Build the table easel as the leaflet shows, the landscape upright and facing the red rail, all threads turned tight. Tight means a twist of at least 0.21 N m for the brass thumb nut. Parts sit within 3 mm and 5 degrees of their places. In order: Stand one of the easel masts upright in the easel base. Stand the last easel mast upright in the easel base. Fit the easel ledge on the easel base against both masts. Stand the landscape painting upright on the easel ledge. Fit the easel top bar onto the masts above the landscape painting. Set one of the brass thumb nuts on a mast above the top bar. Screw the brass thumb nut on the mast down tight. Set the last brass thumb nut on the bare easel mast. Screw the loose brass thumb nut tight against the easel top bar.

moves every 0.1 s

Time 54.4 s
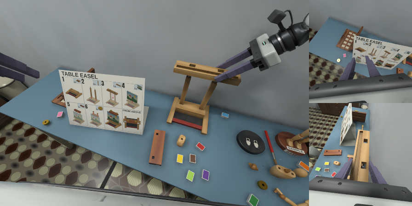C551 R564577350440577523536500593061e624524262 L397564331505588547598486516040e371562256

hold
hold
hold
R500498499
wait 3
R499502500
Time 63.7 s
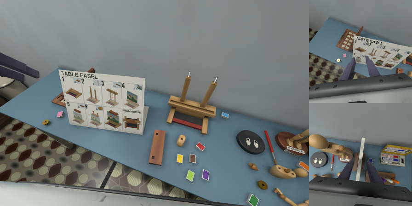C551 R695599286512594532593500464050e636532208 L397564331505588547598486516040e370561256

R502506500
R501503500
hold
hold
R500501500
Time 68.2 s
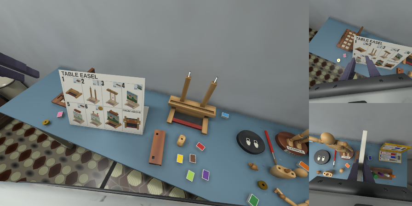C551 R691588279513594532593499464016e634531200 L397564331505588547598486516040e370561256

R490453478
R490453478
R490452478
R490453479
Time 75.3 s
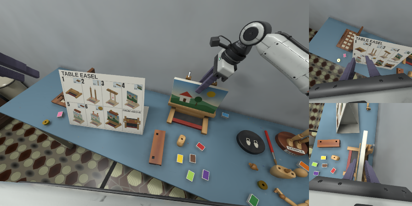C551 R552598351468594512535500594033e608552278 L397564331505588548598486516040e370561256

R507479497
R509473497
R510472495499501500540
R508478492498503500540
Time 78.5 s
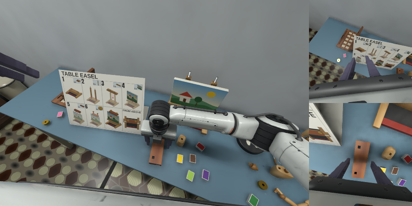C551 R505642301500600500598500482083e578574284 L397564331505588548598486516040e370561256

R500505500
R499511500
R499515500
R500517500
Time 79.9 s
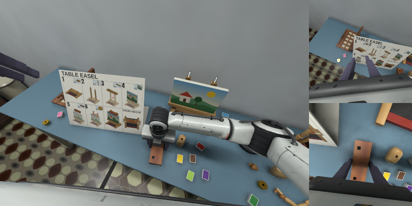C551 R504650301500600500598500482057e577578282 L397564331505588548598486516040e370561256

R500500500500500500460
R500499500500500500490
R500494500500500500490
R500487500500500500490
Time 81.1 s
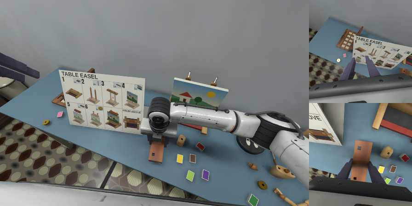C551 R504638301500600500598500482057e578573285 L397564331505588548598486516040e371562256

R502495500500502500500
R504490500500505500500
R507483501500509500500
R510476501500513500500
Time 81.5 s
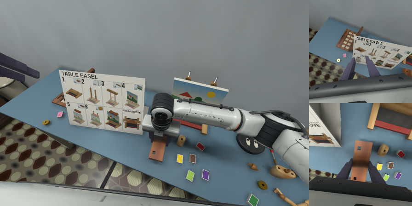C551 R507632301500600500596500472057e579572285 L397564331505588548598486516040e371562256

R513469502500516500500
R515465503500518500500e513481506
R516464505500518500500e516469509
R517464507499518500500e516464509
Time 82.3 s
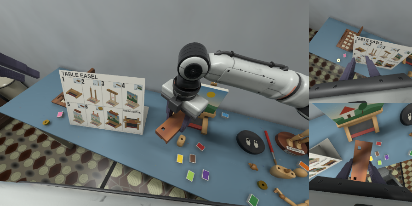C551 R522601308500600500566500425057e593548289 L397564331505588548598486516040e371562256

R519464512500519500500e515466497
R519464512500519500500e513466496
R519466514500519499500e511470495 Le500500501
R519469517500519499500e510471494
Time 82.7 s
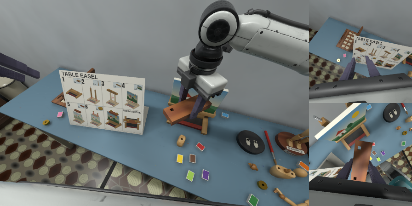C551 R530585314500600500541500409057e598534287 L397564331505588548598486516040e371562256

R519475523500518500500e506476495
R519482527500518500500
R520488532500519500500
R519491536501519500500
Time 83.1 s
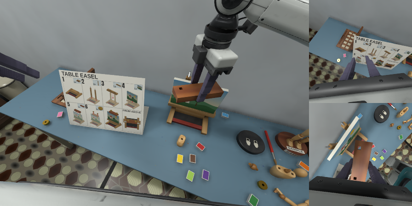C551 R539578326500600499512499401057e600527285 L397564331505588548598486516040e371562256

R519493537501518499500
R520494537501518499500
R520494538501519500500
R519494537501518500500
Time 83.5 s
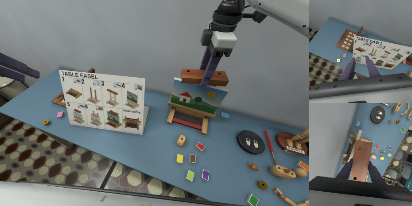C551 R548575343500600499483499401057e596525287 L397564331505588548598486516040e371562256

R517497532501516499500
R514502527501514499500
R510507520501509500500
R506510512501505500500e496500502
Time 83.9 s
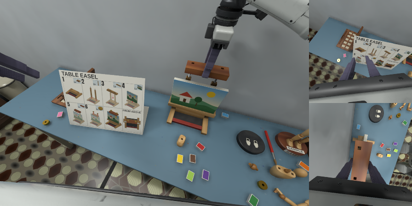C551 R554576353500600499466499406057e591525290 L397564331505588548598486516040e371562256

R503509506501503499500
R500506501
R499504500
hold
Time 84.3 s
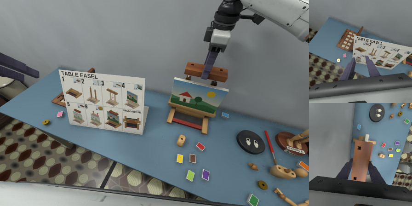C551 R554579354501600500464500407057e591525290 L397563331505588548598486516040e370561256

hold
hold
R499501499
R499502500499499501500
R499505500
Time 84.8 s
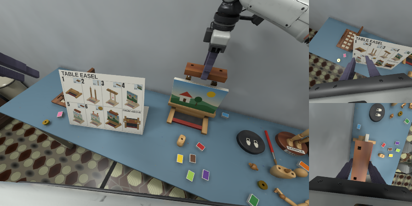C551 R554580354500600499465499406057e591525290 L397564331505588548598486516040e370561256

R498509500
R499511500
R500512500
R500512500
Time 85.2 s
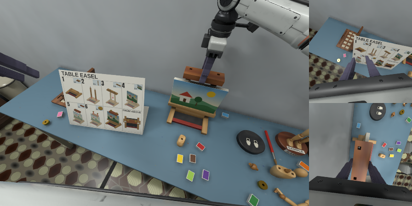C551 R553585354500600499465499406057e591528290 L397564331505588547598486516040e370561256

R500511500
R500510500
R500510500
R500509500
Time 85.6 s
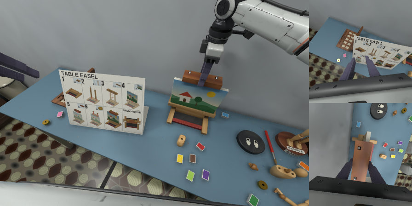C551 R553590354500600499465499406057e591530290 L397564331505588547598486516040e370561256

R500507500
R501506499
R501505499
R500502500
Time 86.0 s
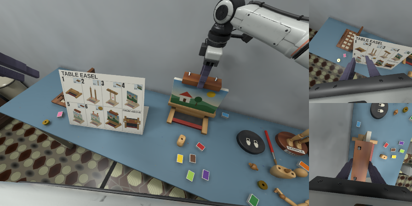C551 R554592354500600499465499406057e592532290 L397564331505588548598486516040e370561256

hold
hold
R500501500500500500516
hold
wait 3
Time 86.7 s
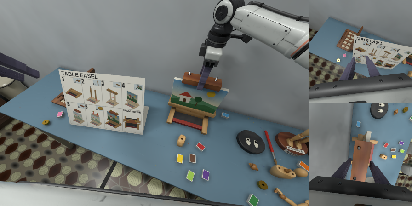C551 R554592354500600499465499406073e592532290 L397564331505588548598486516040e370562256

hold
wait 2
R500496500
R500490500
R500483500
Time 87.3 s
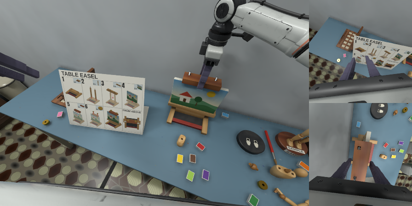C551 R554590354500600499465499406073e592531290 L397564331505588548598486516040e370561256

R500477499500500500472
R503473495500501500500
R508473488500502500500e512486493
R515478477500503500500e525488486
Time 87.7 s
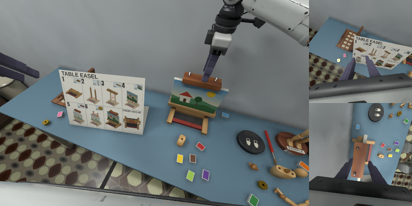C551 R555579351500600500464500407050e594526289 L397564331505588547598486516040e371562256

R520485468500504500500
R525493461499505500500
R528498456499506500500
R528503454499506501500
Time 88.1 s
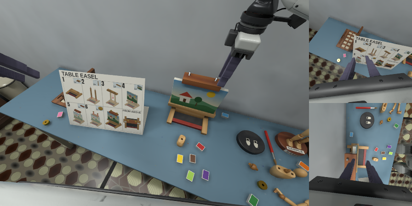C551 R566575335500600500457500410045e611526277 L397564331505588547598486516040e371562256

R529505453499505500500
R529506453499505500500
R529506453499506500500
R529506453499506500500e527503454
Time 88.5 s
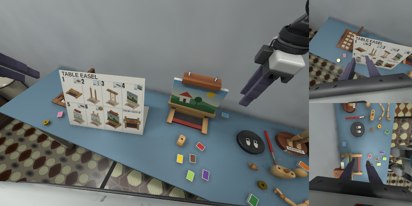C551 R578577314500600501449501414045e626529259 L397564331505588547598486515040e371562256

R529506453499505500500
R529506454499505500500
R528507454498505500500
R527510456498505500500
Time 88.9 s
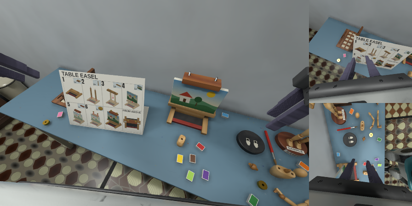C551 R591580294500600501443500418045e635531236 L397564331505588547598486516040e371562256

R526514459499506500500
R522522465500506500500
R518532471499505500500
R515541477499505500500
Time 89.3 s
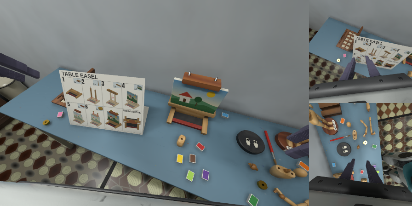C551 R601590278500600500436500423045e636534213 L397564331505588548598486516040e371562256

R512547481500505500500
R511549482500505500500e497501476
R511550483500506500500e496501481
R510550484500506500500e498500486
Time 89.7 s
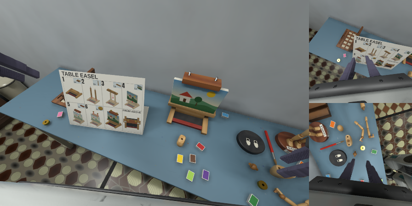C551 R606612270500600500430499429045e635533201 L397564331505588548598486516040e371562256

R510550483500505500500e498497491
R510548485501505499500
R509545487501505499500
R506539490500503500500
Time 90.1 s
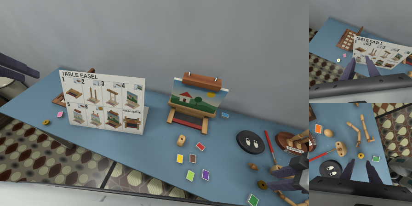C551 R610634263500600500424500435045e634533200 L397564331505588548598486516040e371562256

R504531493500502500500
R503521497
R501512499
R500505500
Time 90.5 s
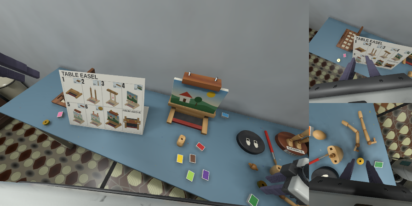C551 R611644261500600500423500436045e635533204 L397564331505588548598486516040e371562256

hold
hold
R500503500
R500508500
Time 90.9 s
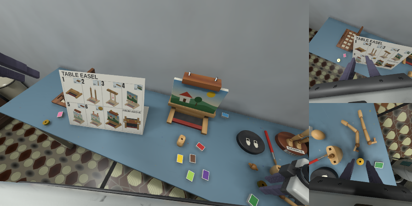C551 R611645261500600500423500436045e635534204 L397564331505588548598486516040e371562256

R500511500
R500512500
R500510500
R500507500
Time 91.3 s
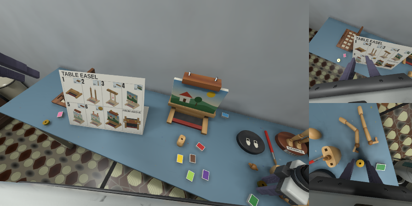C551 R611650261500600500423500436045e636535208 L397564331505588548598486516040e371562256

R500504500
hold
hold
R500500500500500500460
R500500500500500500460
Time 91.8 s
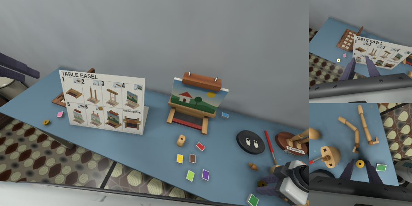C551 R611651261500600500423500436041e636535208 L397564331505588548598486516040e371562256

R500500500500500500460
R500500500500500500469
R500498500
R500493500
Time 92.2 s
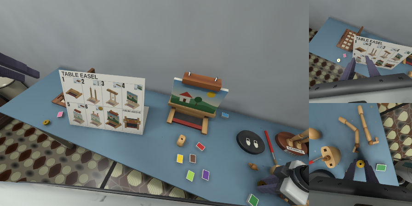C551 R611650261500600500423500436030e636535208 L397564331505588547598486516040e371562256

R500487501
R500480501
R500476500
R500478500
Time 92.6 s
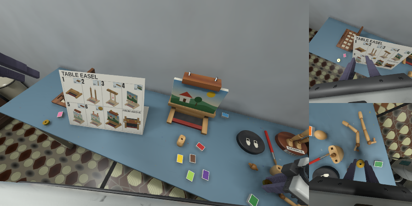C551 R611641261500600500423500436030e635533203 L397564331505588548598486516040e371562256

R499484499
R500492499e499502492
Re499503497
hold
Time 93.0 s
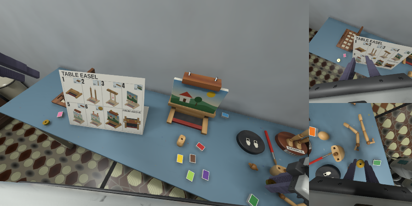C551 R611638261500600500423500436030e634533200 L397564331505588548598486516040e371562256

hold
R500496506500498500500
R500492512500495500500
R500486521500491500500
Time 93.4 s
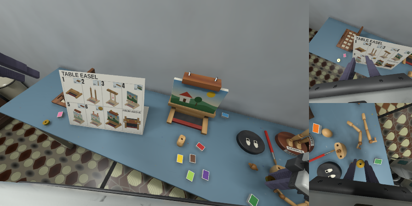C551 R611636264500600500427500432030e635533201 L397564331505588548598486516040e371562256

R500480528500488500500
R500474535500485500500
R500471541500483500500
R501470543500482500500
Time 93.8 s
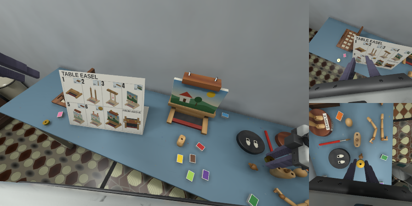C551 R611624281500600500445500416030e636535211 L397564331505588548598486516040e371562256

R500470543500482500500
R497471542500482500500
R494472542500481500500
R489473543501481500500
